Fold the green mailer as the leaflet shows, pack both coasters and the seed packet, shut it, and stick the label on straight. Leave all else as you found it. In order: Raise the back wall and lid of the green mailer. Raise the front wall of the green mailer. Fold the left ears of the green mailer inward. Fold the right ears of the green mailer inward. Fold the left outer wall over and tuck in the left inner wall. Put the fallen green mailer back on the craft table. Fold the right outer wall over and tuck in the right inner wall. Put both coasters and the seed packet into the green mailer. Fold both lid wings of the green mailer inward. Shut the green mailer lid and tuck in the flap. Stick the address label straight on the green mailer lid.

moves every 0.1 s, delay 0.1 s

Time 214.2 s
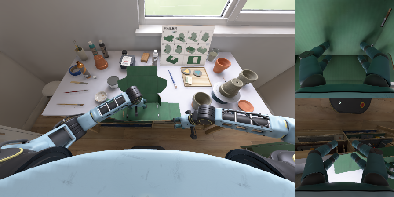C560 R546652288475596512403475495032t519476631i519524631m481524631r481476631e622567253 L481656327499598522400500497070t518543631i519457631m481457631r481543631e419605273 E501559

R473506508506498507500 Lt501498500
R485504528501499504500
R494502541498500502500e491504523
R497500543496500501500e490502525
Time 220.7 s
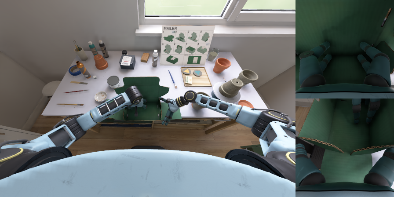C560 R519655316423563493490499600112t519407614i519596611m481595613r481407614e606587268 L481656327499598522400500497070t518543631i519457631m481457631r481543631e418605273 E501559

R491499499499507514500t500501500m500499501r500501500
R494499500500505510500t500503503i500494506m500496504r500504504 Li500493500
R498498501t500503503i500492507m500494506r500506505
R499498503
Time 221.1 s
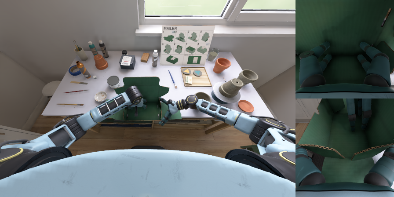C560 R517655316414551499498500600112t519409615i519595612m481593614r481409616e605590264 L481656327499598522400500497070t518543631i519457631m481457631r481543631e418605273 E501559

R500498503t500504503m500495504r500505504 Lt500499500
R500498503i500497502
R500498503t500503502
R501498504t500502502m500499501 Li500493500
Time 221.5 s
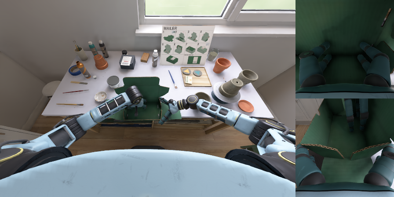C560 R517654317413550499499500600112t519412618i519590616m481587619r481414620e606590264 L481656327499598522400500497070t518543631i519457631m481457631r481543631e418605273 E501559

R501499504t500503502i500498502m500498501r500502501
R502499504 Lt501500501
R501499504t500502501i500495504
R501499503t500502501m500499501r500501501
